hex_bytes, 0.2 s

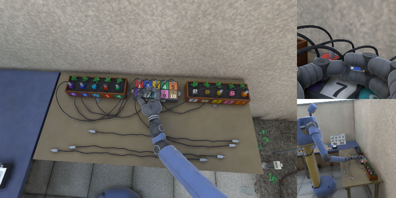R -18 851 446, -19 8 98, 97 -10 20, 0, tips 0 -13 158, 15 5 157, -15 13 160. Base. Camera 927, -1 91 41, 100 1 0

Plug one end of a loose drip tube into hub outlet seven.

820805804800800800FFF8007EB80C80080F80680081080E800800800
